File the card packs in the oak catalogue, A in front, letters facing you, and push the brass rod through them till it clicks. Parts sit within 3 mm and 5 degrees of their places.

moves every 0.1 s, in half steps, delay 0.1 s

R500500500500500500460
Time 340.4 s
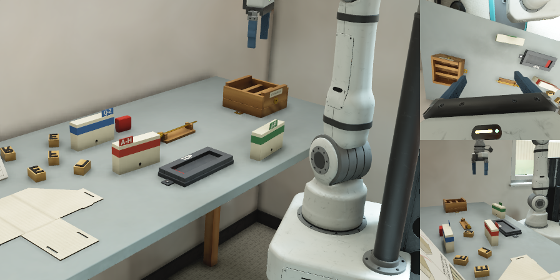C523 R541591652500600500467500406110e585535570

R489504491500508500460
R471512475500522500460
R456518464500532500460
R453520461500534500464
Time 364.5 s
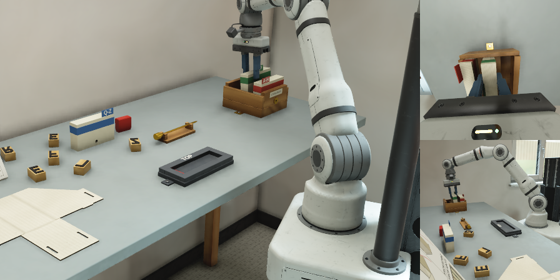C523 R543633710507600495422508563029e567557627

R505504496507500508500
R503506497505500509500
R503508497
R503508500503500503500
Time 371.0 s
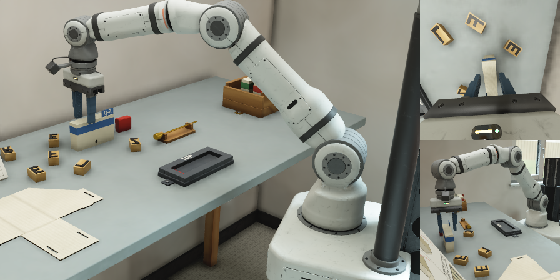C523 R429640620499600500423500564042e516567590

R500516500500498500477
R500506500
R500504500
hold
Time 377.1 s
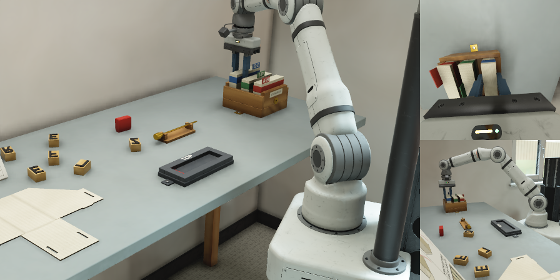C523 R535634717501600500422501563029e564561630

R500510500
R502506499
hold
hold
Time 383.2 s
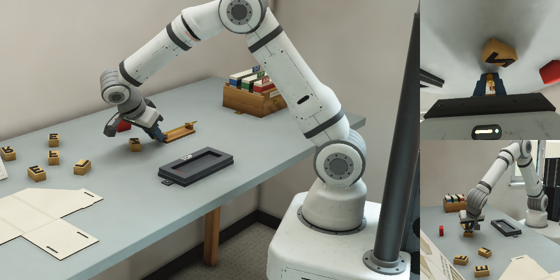C523 R476654630541576550423500563017e526556582

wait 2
R500468500
R504436502498498501500
R517420504500494503500
R526422509504486505500
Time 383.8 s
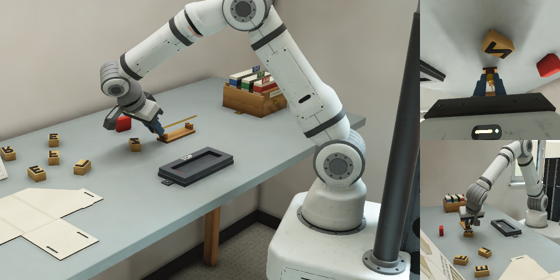C523 R476647630540577550422500563017e529554581

R536434514505476506500
R544448514505468509500
R554462517505464506500
R563470517504464505500
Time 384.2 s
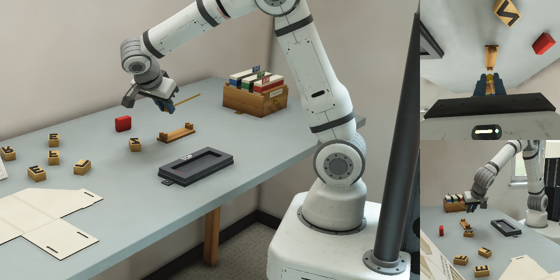C523 R485632633525577559411493546017e552541576

R568478520505464503500
R574484521507464502500
R581492520506464500500
R586496523506464500500
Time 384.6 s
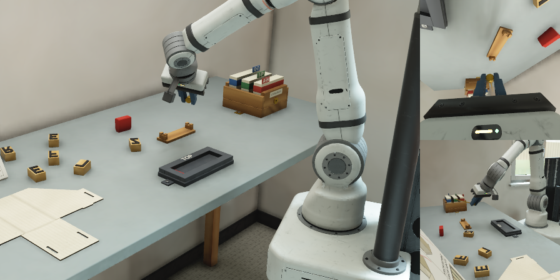C523 R498628637508575566403490523017e569537573

R589496532508468501500
R586494544508472501500
R573494566509476498500
R562496584509480495500
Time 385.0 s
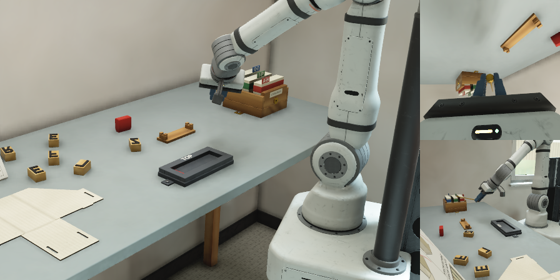C523 R517627644490571570401489497017e591535564

R559498589509482495500
R566496585508482493500
R577494576509482492500
R581496565508484491500
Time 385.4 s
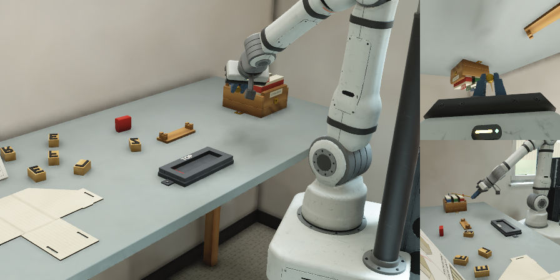C523 R532627662482567572402494481017e591535561

R566496543506490492500
R545496524503494495500
R532496515502496496500
R532496515502496496500
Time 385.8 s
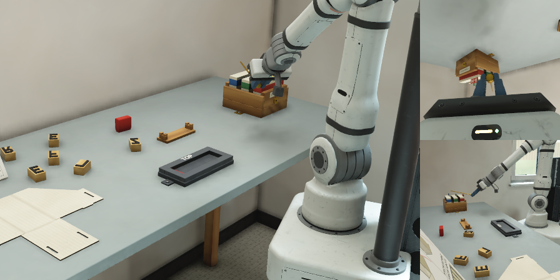C523 R546626672478565573404500471017e589535559

R533496516503494497500
R536498514502494496500
R560500514502490493500
R590498515502486490500
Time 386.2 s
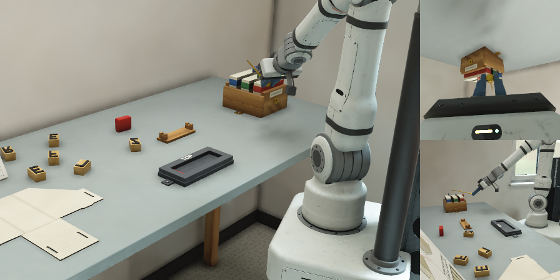C523 R553626675477565573405503468017e588535559

R606498506501484489500
R608498496499484487500
R606498482499484487500
R603502472498482489500
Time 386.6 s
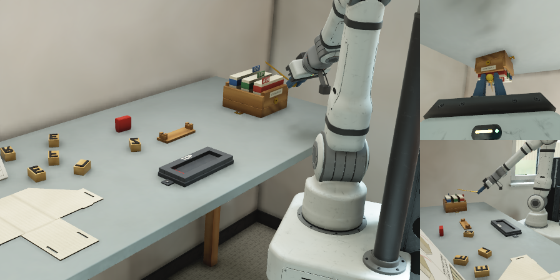C523 R574626676474566570411511456017e585536558

R591512452495480491500
R578526440489480494500
R554540456486476499500
R531552487480472504500
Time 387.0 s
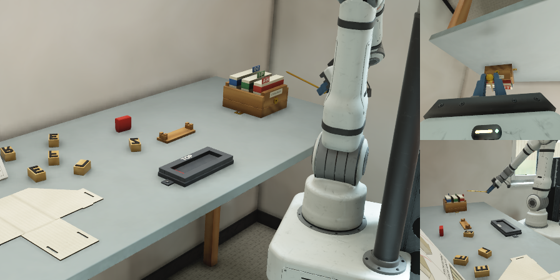C523 R596629665467572562420514441017e583535561

R514556509480470507500
R502552517484470509500
R494548521490478506500
R491544523494488502500
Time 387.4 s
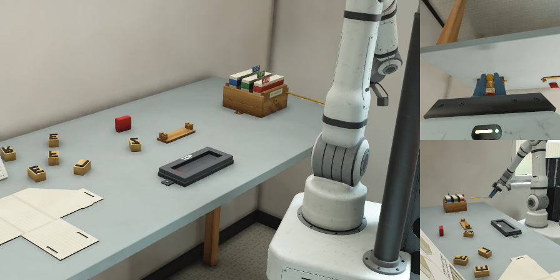C523 R599641666452577543435501424017e594536581

R492530515
R495518510
hold
hold
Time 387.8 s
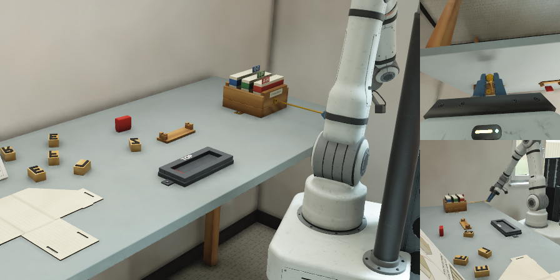C523 R597647669450577540437500422017e596538587

hold
R500500500
hold
hold
hold
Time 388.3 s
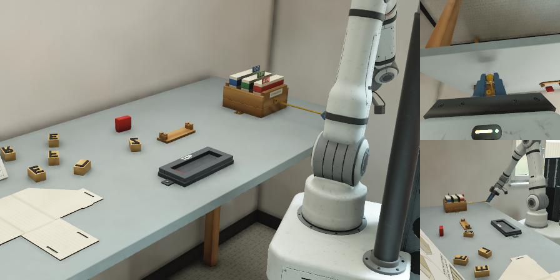C523 R597648670450577540437500422017e596538587

hold
R505502512
R510506523
R507506526
R498504523
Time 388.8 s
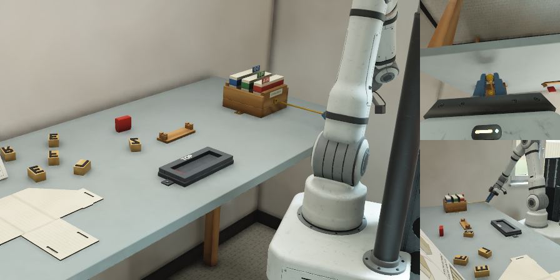C523 R598649673450577540437500422017e597538589

R490502519
R486500515
R485498513
R486498512
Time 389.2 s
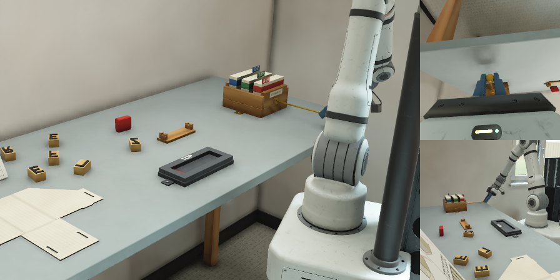C523 R596649677450577540437500422017e598539592

R492500507
hold
hold
hold
R485500510
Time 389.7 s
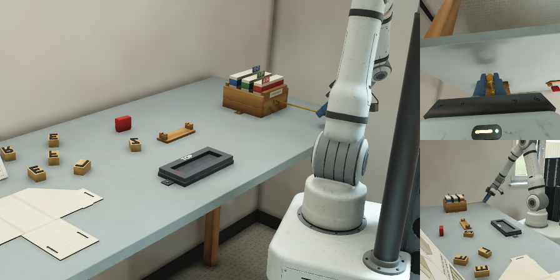C523 R595649678450577540437500422017e597539593

R472500522
R465500530
R464500531
R459500533501498502500
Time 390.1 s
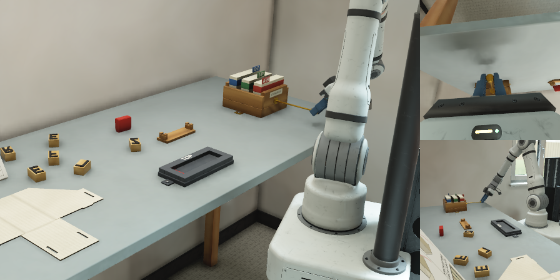C523 R589649683450577540437500422017e596540596

R456500535
R456500535
R454500535
R454498535
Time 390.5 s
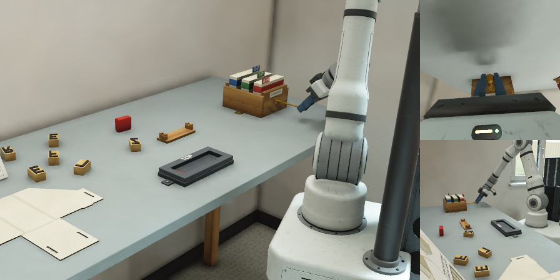C523 R581649690449577540438500422017e594541600

R455498537
R458500534500500500500
R462500530
R473498521
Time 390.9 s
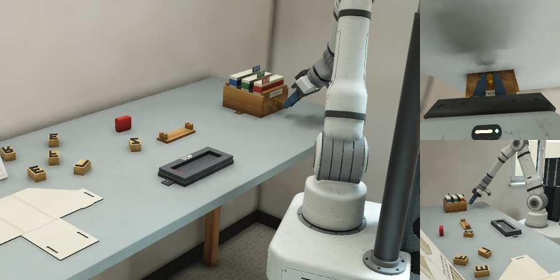C523 R570649698450577540438500422017e590543606

R485498513
R489498509
R489500509
R488500510
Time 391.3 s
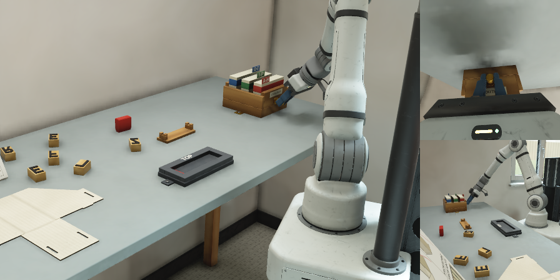C523 R566649701450577540438499422017e590544607

R486500512
R485500513
hold
hold
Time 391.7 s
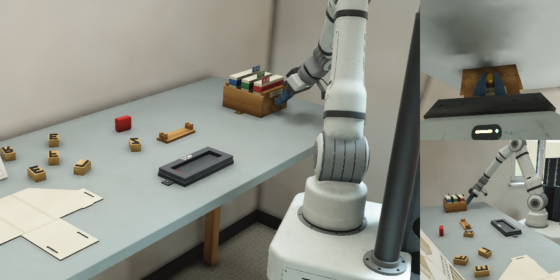C523 R566649701450577539437499422017e589544608

R495498504
R502498499
R503498497
hold
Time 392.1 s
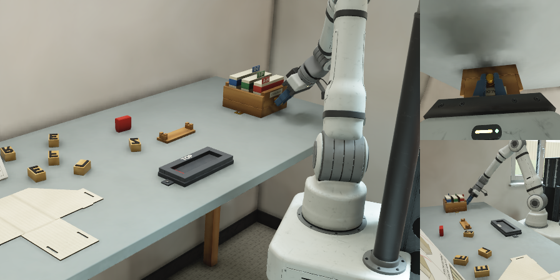C523 R566649701450577540437500422017e589543607

hold
R500498500500500500500
hold
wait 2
R500500500
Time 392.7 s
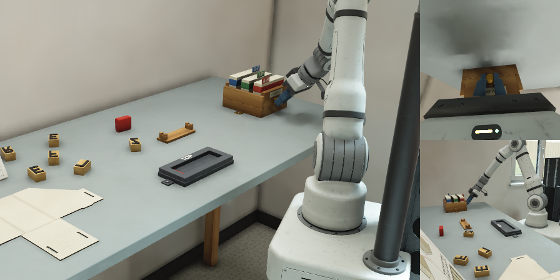C523 R566649701450577540437500422017e589543607

hold
hold
hold
R500500500500500500517
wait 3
R505496496
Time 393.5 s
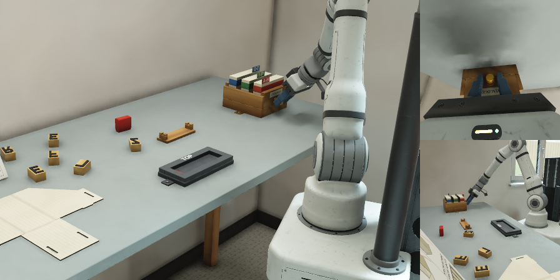C523 R566649701450577540437500422034e589543607

R518482484501500502500
R533464474
R535440473
R528420478
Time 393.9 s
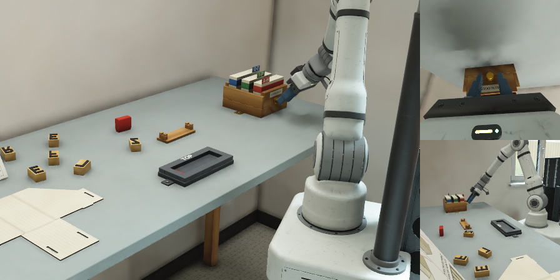C523 R571643697450576540437500422034e591541599

R524408482
R521410484
R515424490
R509444492
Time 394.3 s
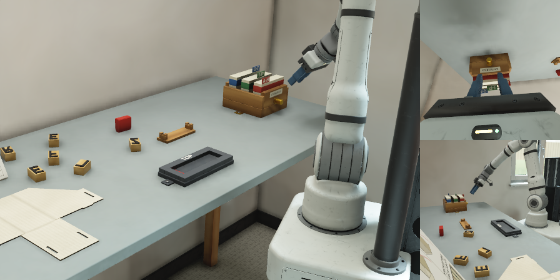C523 R575624693450576540437500422034e590537587

R505470496
hold
hold
hold
